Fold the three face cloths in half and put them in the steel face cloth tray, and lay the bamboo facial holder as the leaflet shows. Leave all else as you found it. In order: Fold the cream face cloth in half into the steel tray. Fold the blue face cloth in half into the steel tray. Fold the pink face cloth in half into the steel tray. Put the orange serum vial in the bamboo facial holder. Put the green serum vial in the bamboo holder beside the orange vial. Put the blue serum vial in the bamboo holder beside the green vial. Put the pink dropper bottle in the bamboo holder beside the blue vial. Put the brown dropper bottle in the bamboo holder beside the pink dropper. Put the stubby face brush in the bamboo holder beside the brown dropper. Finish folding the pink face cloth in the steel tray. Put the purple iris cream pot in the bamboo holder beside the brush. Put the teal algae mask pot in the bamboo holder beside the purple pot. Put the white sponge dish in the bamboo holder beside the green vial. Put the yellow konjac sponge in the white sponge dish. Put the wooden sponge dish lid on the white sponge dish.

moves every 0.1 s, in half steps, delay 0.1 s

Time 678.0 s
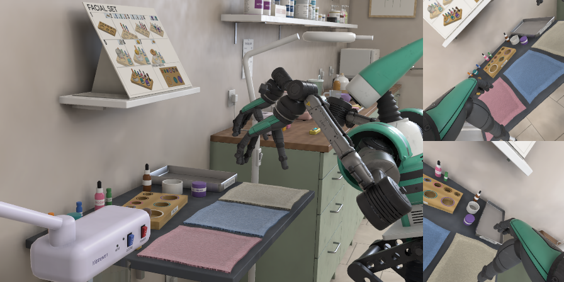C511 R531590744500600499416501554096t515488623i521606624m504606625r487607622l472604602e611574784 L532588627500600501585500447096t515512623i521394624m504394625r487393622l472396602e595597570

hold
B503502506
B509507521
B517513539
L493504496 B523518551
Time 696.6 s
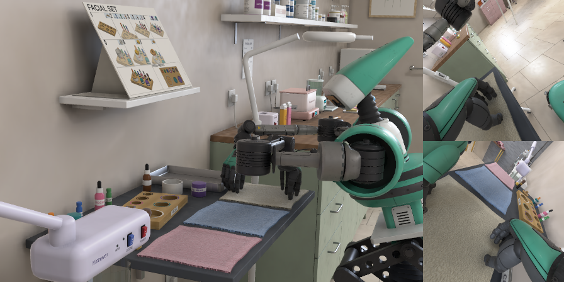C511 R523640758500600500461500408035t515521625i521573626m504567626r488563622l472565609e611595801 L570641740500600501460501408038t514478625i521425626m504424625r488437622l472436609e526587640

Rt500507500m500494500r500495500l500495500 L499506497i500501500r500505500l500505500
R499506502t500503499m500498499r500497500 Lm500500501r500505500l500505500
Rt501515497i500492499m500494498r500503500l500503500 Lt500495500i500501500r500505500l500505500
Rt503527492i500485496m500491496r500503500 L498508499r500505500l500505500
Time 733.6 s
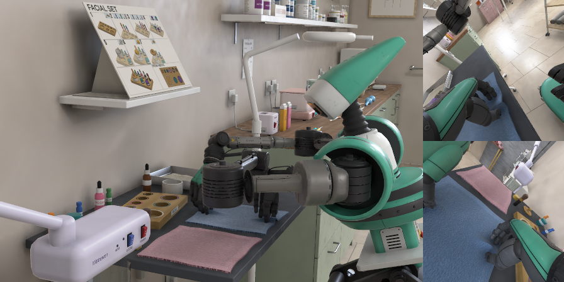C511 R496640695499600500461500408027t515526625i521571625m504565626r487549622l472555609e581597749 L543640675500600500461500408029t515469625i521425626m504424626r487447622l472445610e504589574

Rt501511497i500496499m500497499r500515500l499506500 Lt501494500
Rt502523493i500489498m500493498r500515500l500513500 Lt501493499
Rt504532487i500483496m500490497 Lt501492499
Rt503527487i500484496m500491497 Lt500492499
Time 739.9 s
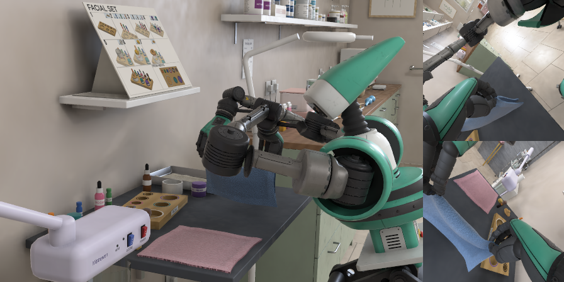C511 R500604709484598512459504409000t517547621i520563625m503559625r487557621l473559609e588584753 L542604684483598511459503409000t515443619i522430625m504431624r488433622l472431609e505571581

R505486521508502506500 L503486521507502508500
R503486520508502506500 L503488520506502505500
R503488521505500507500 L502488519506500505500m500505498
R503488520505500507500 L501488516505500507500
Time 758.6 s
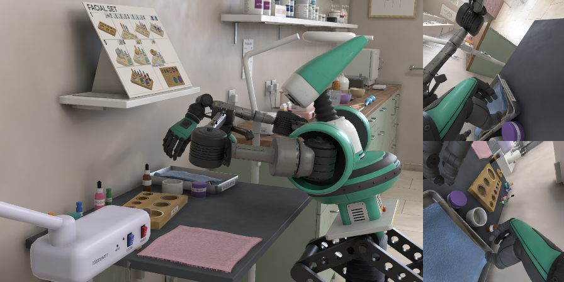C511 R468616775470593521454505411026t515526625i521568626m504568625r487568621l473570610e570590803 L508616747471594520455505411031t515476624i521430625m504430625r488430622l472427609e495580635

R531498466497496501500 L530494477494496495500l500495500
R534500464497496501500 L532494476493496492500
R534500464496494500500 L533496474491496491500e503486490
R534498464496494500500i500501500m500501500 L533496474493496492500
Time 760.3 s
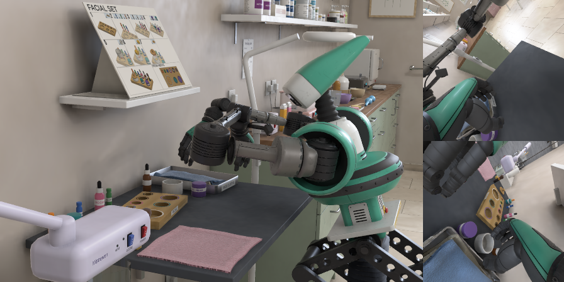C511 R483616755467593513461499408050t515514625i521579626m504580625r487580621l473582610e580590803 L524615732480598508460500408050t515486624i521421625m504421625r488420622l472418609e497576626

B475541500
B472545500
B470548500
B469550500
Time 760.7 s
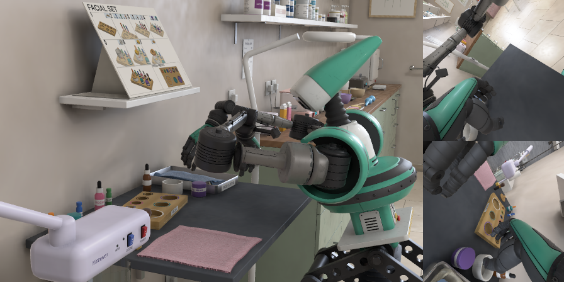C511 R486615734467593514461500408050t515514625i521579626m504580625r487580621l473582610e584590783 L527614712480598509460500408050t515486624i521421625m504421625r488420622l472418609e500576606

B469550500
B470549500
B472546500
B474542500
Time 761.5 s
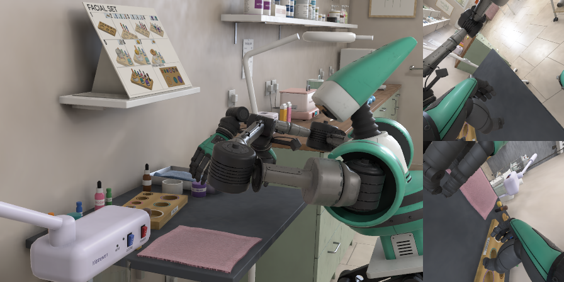C511 R495615691467593514461500408050t515514625i521579626m504580625r487580621l473582610e592590740 L535614668480598509460500408050t515486624i521421625m504421625r488420622l472418609e508576563

hold
hold
hold
hold
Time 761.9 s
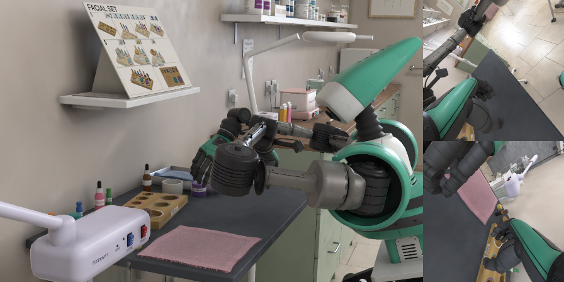C511 R495615687467593514461500408050t515514625i521579626m504580625r487580621l473582610e592590736 L536614664480598509460500408050t515486624i521421625m504421625r488420622l472418609e509576559

hold
R497498485494500499500 L498502490499500497500
R490498475487498498500 L495506484498500495500
R483498467482498495500 L491510478497500492500
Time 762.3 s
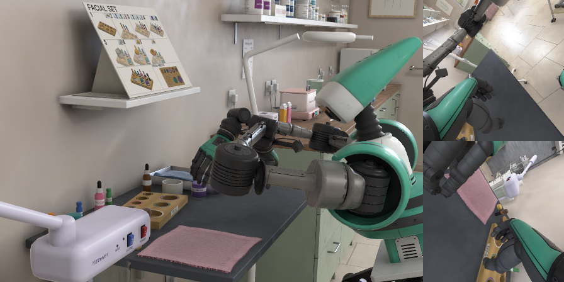C511 R495615686467594512461498408050t515514625i521579626m504580625r487580621l473582610e592591736 L536615663481598508460500408050t515486624i521421625m504421625r488420622l472418609e509577558

R480496461480498495500 L490510475496500491500
R481498454478498495500 L489512472496500491500
R480498452476498494500 L489512470495500488500
R480498452474496494500 L489512468495500488500
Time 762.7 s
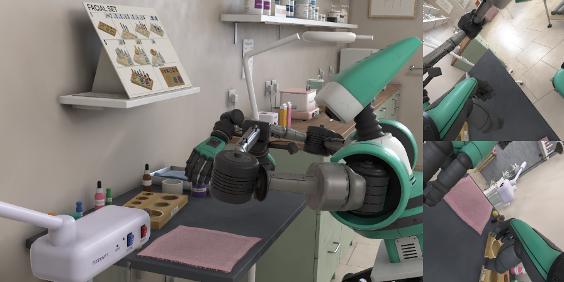C511 R491615677470595498462486408050t515514625i521579626m504580625r487580621l473582610e587593733 L534617658487599506460500408050t515486624i521421625m504421625r488420622l472418609e509580553

R478496451474496494500 L489512470495500488500
R479496453478498495500 L490514470496500491500
R481498457479498496500 L489512472496498491500
R485498463481498497500 L491508478496498491500
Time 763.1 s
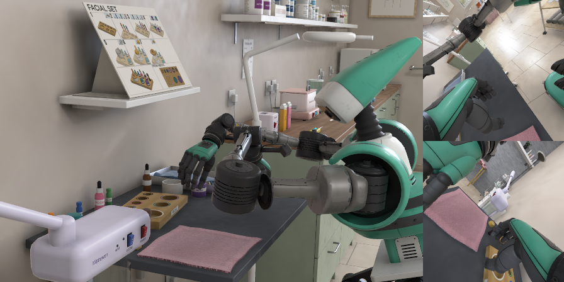C511 R487614666475595480463472411050t515514625i521579626m504580625r487580621l473582610e580596728 L532620652495600503460500408050t515486624i521421625m504421625r488420622l472418609e510583547

R488498471484498496500 L493508483496500494500
R492500485490500497500 L496504489497500496500
hold
L500498500500500500500
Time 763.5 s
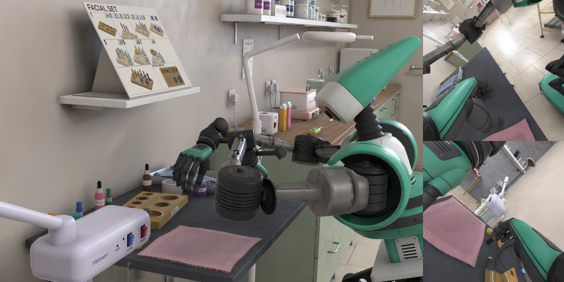C511 R484614660478593469464463415050t515514625i521579626m504580625r487580621l473582610e577599725 L531622648500600500461500408050t515486624i521421625m504421625r488420622l472418609e511585544

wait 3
L500500500
hold
hold
R498502490504500500500 L495502488e505496487
R495506479507500499500 L490504475
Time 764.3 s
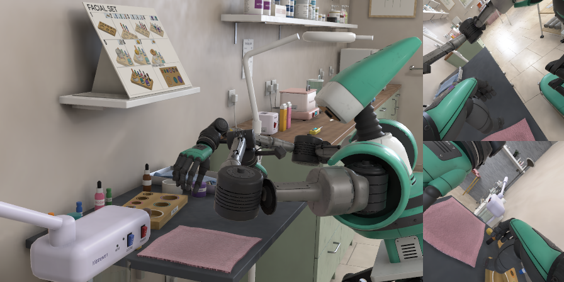C511 R484614660478592469463463415050t515514625i521579626m504580625r487580621l473582610e577599725 L530622648500600500461500408050t515486624i521421625m504421625r488420622l472418609e511585544

R490508470510500498500 L486504466
R488510467510500498500 L484506461
R488512462513500497500 L482508455
R487512460514502498500 L480508452
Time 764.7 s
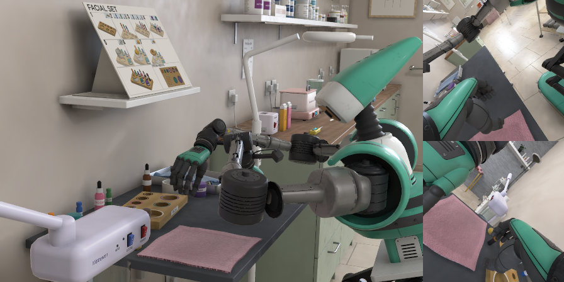C511 R482616655479595475463469413050t515514625i521579626m504580625r487580621l473582610e573597723 L528623641500600500461500408050t515486624i521421625m504421625r488420622l472418609e514586537

R485512459515502497500 L477508448
R483512458515500497500 L478508446
R483514453515500497500 L478510446
R483516453514500498500 L478510446e530498459
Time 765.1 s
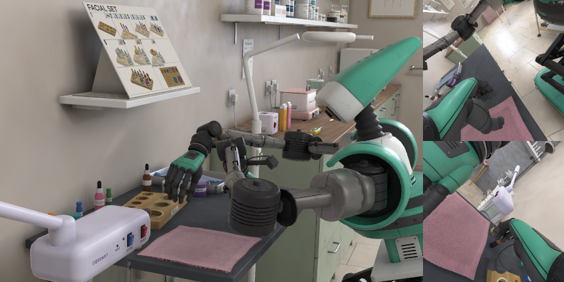C511 R479619646481597486462479410050t515514625i521579626m504580625r487580621l473582610e566594716 L523625631500600501461500408050t515486624i521421625m504421625r488420622l472418609e519588527

R484518456514500498500 L479512449
R486522461514502498500 L480512452
R486530466513502497500 L484520461
R486536470511500496500 L489524470
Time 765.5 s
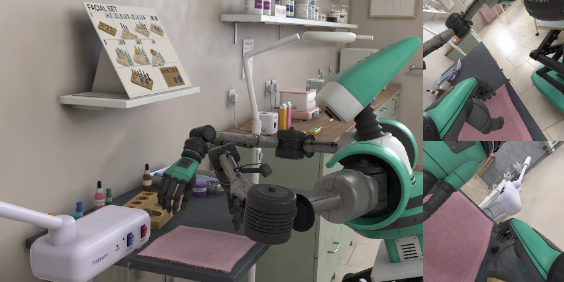C511 R476623638483598495461489408050t515514625i521579626m504580625r487580621l473582610e560591708 L519627621500600501461501408050t515486624i521421625m504421625r488420622l472418609e525588518

R488538476509500496500 L492528476
R490538479506500496500 L492526480
R491534482505500498500 L493524483
R492526485504500500500 L494520486
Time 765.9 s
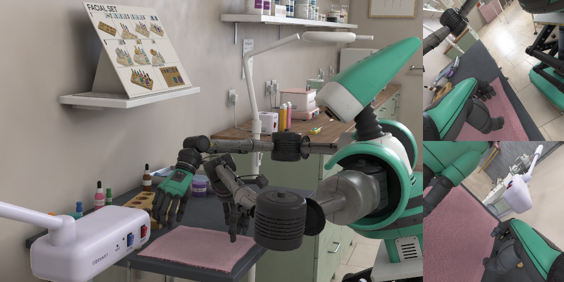C511 R473631633486599503461497408050t515514625i521579626m504580625r487580621l473582610e556592701 L516632614500600500461500408050t515486624i521421625m504421625r488420622l472418609e529590514

R496514491 L497510492
hold
R501500503500500500500
hold
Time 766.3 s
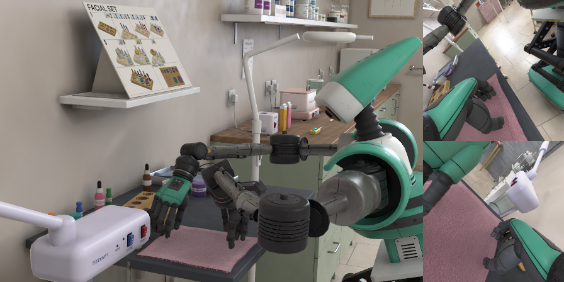C511 R472635630487599505461500408050t515514625i521579626m504580625r487580621l473582610e554593698 L515635612500600500461500408050t515486624i521421625m504421625r488420622l472418609e531590512

R500500500
R499502497 L502504501
R499506497 L502508501498502499500
R496510498 L504510502
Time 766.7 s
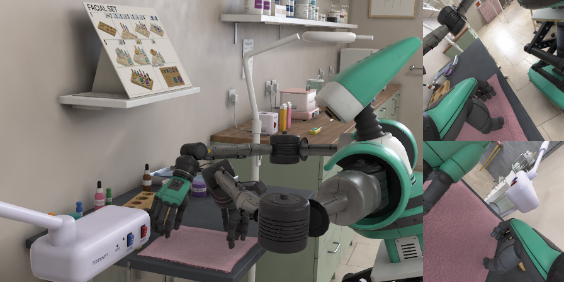C511 R472636630487599505461500408050t515514625i521579626m504580625r487580621l473582610e554593698 L515636612500600500461500408050t515486624i521421625m504421625r488420622l472418609e531590512

R495512497 L504512502
R496512496501500498500 L504512502
R497510496 L502508501
L502504501
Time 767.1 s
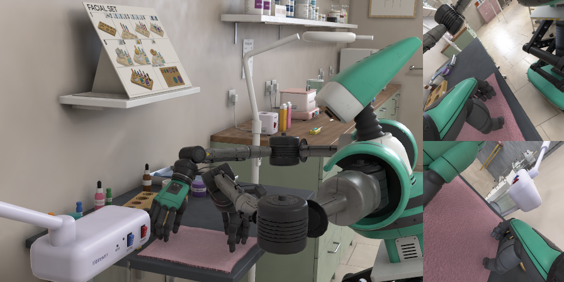C511 R471638630487599506461500408050t515514625i521579626m504580625r487580621l473582610e554594696 L516638613500600499460500408050t515486624i521421625m504421625r488420622l472418609e530591513

hold
hold
hold
R501500498 L501500498
R500502500 L501502498
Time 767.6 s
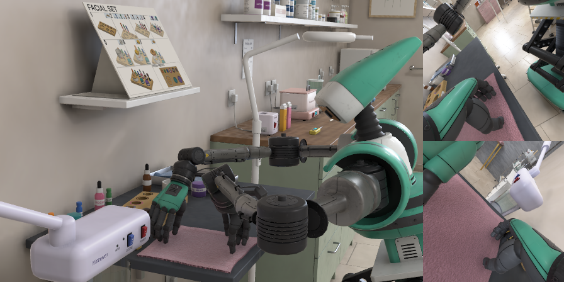C511 R471639629488599506461500408050t515514625i521579626m504580625r487580621l473582610e554594696 L516639613500600500460500408050t515486624i521421625m504421625r488420622l472418609e530591513

R500504500 L500504500
R500506500 L500504500
R500506500 L500504500
R500504500 L500504500
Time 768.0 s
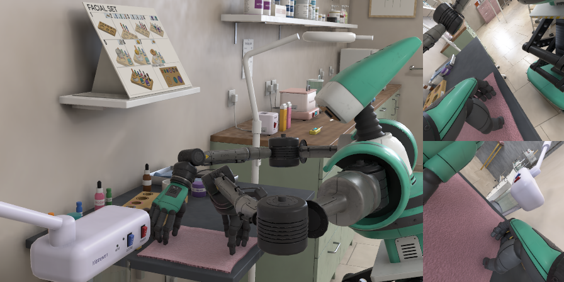C511 R471640629488599506461500408050t515514625i521579626m504580625r487580621l473582610e554594696 L516640612500600500460500408050t515486624i521421625m504421625r488420622l472418609e530591513

R500504500 L500506500
R500506500 L500506500
Rt500500499 L500506500
R499506502
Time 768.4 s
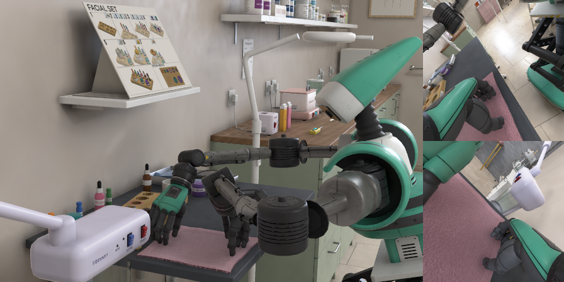C511 R471640629487599506461500408050t515514625i521579626m504580625r487580621l473582610e554595696 L516641613500600500460500408050t515486624i521421625m504421625r488420622l472418609e530592513

Lt500499501
hold
Rt501501500 Lm501499501
Li501499501
hold
Rt500505501i500495500m500495500r500495500l500497500 Lt500495499i500505500m500505500r500505500l500505500
Li500506500
Rt500505500m500495500r500495500 Lt500495500m500505500r500505500l500505500
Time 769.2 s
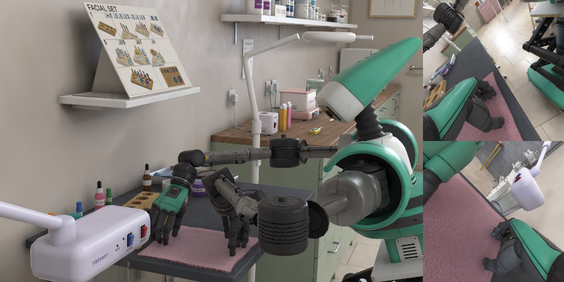C511 R471640629487599505461500408049t515514624i521579626m504578625r487579621l473581610e554595696 L516641613500600500460500408049t515485625i521422626m504422625r488421622l472420609e530592513

Rt500506500i500494500m500495500r500495500l500497500 Lt500496500i500506500m500505500r500505500l500505500
Rm500495500r500495500 Lt500496500i500507500m500506500r500505500l500505500
R499508502t500505500i500499500m500495500r500495500l500497500 Lt500495500r500505500l500505500
Rt500506499m500495500r500495500l499497500 Li500503499m500506499r500505500l500505500
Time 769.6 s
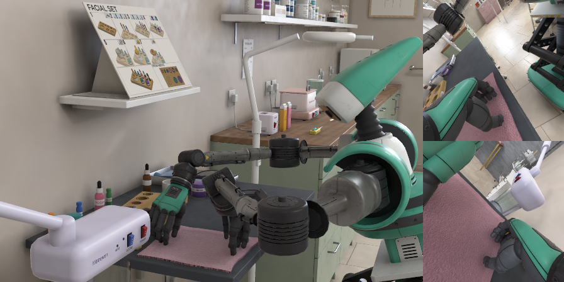C511 R471640629487599505461500408043t515517625i521578626m504572625r487572621l473577610e554595696 L516641613500600500460500408043t515482625i521424626m504424626r488428622l472426609e530592513

R499506502t500507499m500495500r500495500l499497500 Lt500495500m500506499r500505500l500505500
Rm500495500r500495500l500496500 Lt500495500m500506500r500505500l500505500
Rt500505500m500495500r500495500l500496500 Lt500494500i500501500m500506500r500505500l500505500
Rt500505500m500495500r500495500l500496500 L499504497t500493500m500501500r500505500l500505500
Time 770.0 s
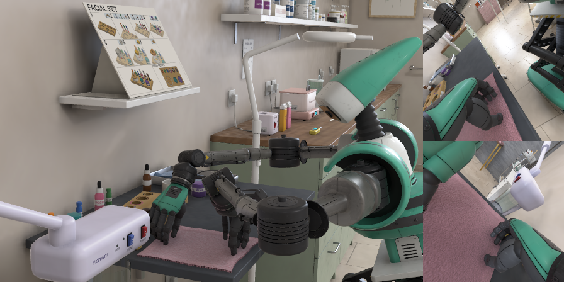C511 R471640629487599505461500408036t515521624i521578626m504566625r487566621l472574610e554595696 L516641613500600500460500408038t515479625i521425625m504428626r488434622l472432609e530592513

R499508502t500505500m500495500r500495500l500495500 Lt500493499m500501499r500505500l500505500
Rt500506500m500495500r500495500l500495500 Lt500493499r500505500l500505500
Rt500507500m500494500r500495500l500494500 Lt500493499r500505500l500505500
Rt500503500m500494500r500495500l500494500 Li500501500r500505500l500505500
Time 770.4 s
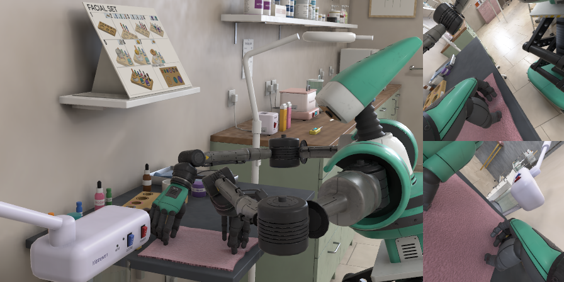C511 R471640629487599505461500408030t515523625i521578626m504559626r487559621l472567610e554595696 L516641613500600500460500408032t514472625i521425626m504427626r488441622l472440609e530592513

R500506500m500494500r500495500l500494500 L499506497t501495500m500501500r500505500l501505500
Rt500502499m500494500r500495500l500494500 Lt501496500r500505500l501506500
Rm500494500r500495500l500494500 Lt501495500r500505500l500505500
Rt501506499m500499499r500502500l500499500 Lt501494500r500506500l500505500
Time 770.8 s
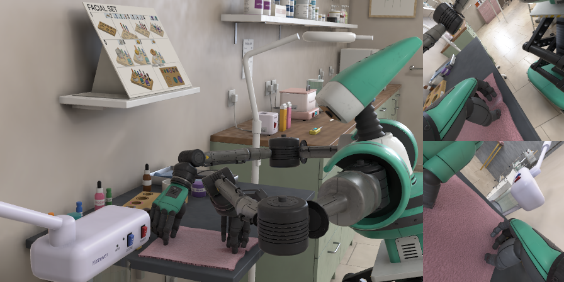C511 R471640629487599506461500408027t515524625i521578626m504552626r487552622l472559610e554595696 L516641613500600500460500408028t514469625i521424626m504427626r488448622l473446609e530592513

Rt502518496i500492499m501497498r500508500l500503499 Lt501493500
R499508502t503530491i500485497m501495496 L499504497t501496499r499498500l500499500
Rt504533487i500481496m501492496r500504500l500502500 Lt502484495i500509499m500506499r500482499l500482500
R499506502i500484496m500492496r500499500l500499500 Lt503472489i500516497m500509498l500481500
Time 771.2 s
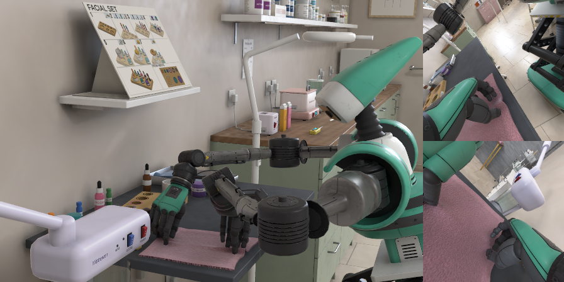C511 R471641629487599505461500408010t516536623i521574625m505549624r487557622l473560609e554595696 L516640613500600500460500408027t514467626i521424626m504427626r487451622l472450609e530592513

Rt501520490m500490495l500498500 Lt504468484i499519495m501511496
R499506502t500518491i499490497m501489495r500497500l500497500 Lt503479489i499514496m501509497r500497500l501496499
Rt500517492 L498504499i499514496m500506498
Ri499490498m501489496l500498500 Ll500501500
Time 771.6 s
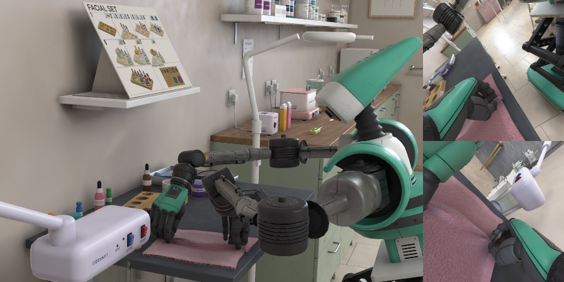C511 R470641629487599505461500408000t519546620i521566623m504549625r487556622l473558609e554595696 L516641613500600500460500408001t516449619i521432625m504434623r487434621l472432609e530592513

R502508501t498518491r500499500 L498504499
Ri500491498r500498500l500499500
Rt498519490i500491497l500498500 L498506499
Ri500490497r500498500
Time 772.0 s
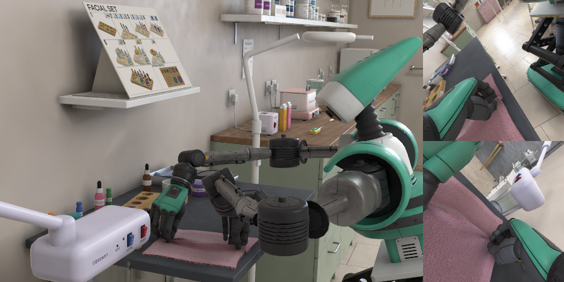C511 R471640629487599505461500408000t521546620i520563624m506548626r487554622l473556609e554595696 L516641613500600500460500408000t516449620i521432625m504435624r487435622l472433609e530592513

L498504499
Rt499519490l500499500
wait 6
R501506503 L498506499
hold
R499508502 L498504499
hold
hold
Rr500499500
hold
hold
R501502503 L498498499
R502496501 L498492499
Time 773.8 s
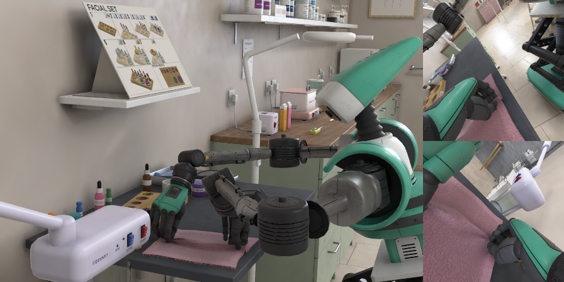C511 R471640629487599505461500408000t521547620i520563624m506548626r487551622l473554609e554595696 L516641613500600500460500408000t516449620i521432625m504435624r487435622l472433609e530592513

R504488502 L500486500
R504482500 L502480501
R504476500t498518491 L502476501
R506476501i500489496l500499500 L503476499501500503500
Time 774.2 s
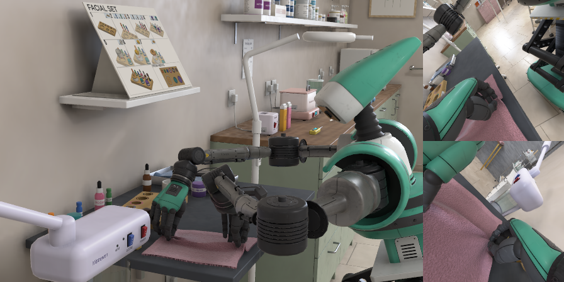C511 R471638629488599506461501408000t521549619i520564624m506545625r487551622l473554609e554594696 L516638612500600500460500408000t516449620i521432625m504435624r487435622l472433609e530591513

R506476501 L502476496
R506474501 L502474496501500503500
R507472504499500497500 L502472496501500503500
R506472505i500488496 L504472496501500503500
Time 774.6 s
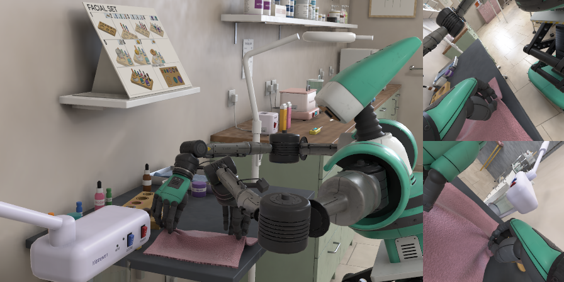C511 R472633630488599506461500408000t521550620i520564624m506544625r487551622l473553609e554591697 L516633612499600500460500408000t516449620i521432625m504435624r487435622l472433609e531590512

R506472505 L504472496501500503500
R507472504 L504472496502500505500
R507470504498500499500 L503472495
R507472504 L503470495501500503500
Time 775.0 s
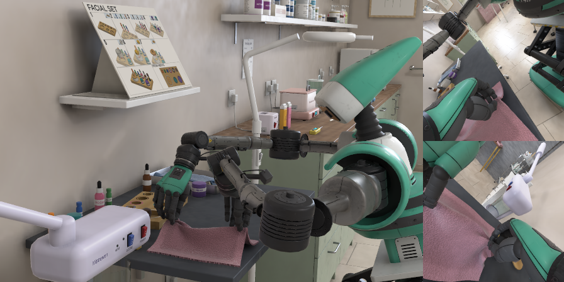C511 R473628630489599505461501408000t521550620i521564624m506544624r487551622l473553609e554589699 L517628611496600501460500408000t516449620i521432625m504435624r487435622l472433609e532589511

R507474504499500497500t498516491 L504472496501500503500
R507474504 L504474496503498504500
R504474504 L503474495
R505476503t499511494m500499499r500499500 L504476497501500503500
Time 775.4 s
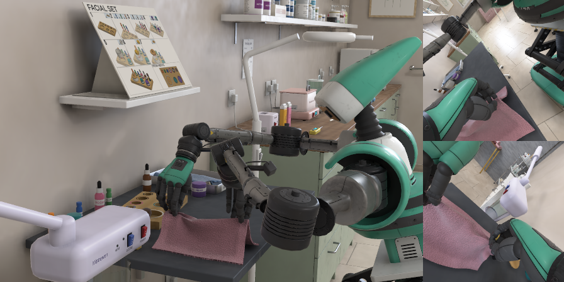C511 R475622631490599505461500408000t520554618i521565625m505539622r487551622l473553609e555586700 L517622610494600502460499408000t516449620i521432625m504435624r487435622l472433609e533587510

R505478503 L504478497501500503500
R505480503 L504480497501500503500
R503484504499500497500t495486508i500500502m499507504r500496500l500496500 L502484496
R502492501m499511504r501500500l499500500
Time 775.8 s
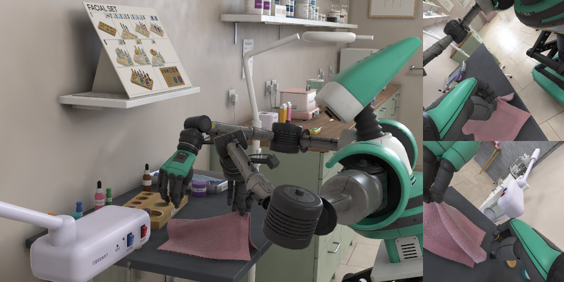C511 R476617632490599505461500408000t520557617i521563624m505539621r487551622l473553609e555584700 L518616609491600503461500408000t515449620i521432625m504435624r487435622l472433609e534586509

R500498500500500500500t496488506i500497500l500501500
Ri500494500r500502500
hold
Ri500495500
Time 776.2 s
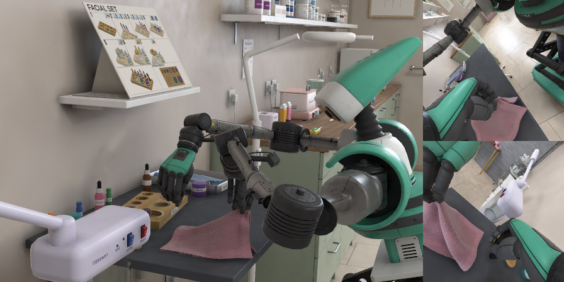C511 R476616632491599504461500408000t517547623i521562625m505547624r488550622l472553609e555584700 L518615609491600503461500408000t515449620i521432625m504435624r487435622l472433609e534586509

Ri500493500
Rt498491501i500499500m500507501r500507500l500506500
R504500502498502499500t498486500i500506499m500509500r500513500l500509500
R505502503t499483500i500514500m500512500r500517500l499515500
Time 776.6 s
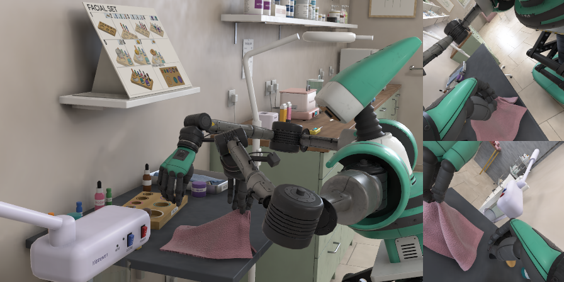C511 R476616632491599504461500408000t516542624i521555626m504551625r487552622l473554609e555584700 L518616609491600503461500408000t515449620i521432625m504435624r487435622l472433609e534586509

R505502503496502500500t500482500i500514500m500514500r500517500l500513500
R506502501496504500500t500482500i500517500m500516500r500517500l500517500
R508502502496504498500t500482500i500518499m500517500r501513500l500519500
R507504504496504498500m500515501r500512500l500513500
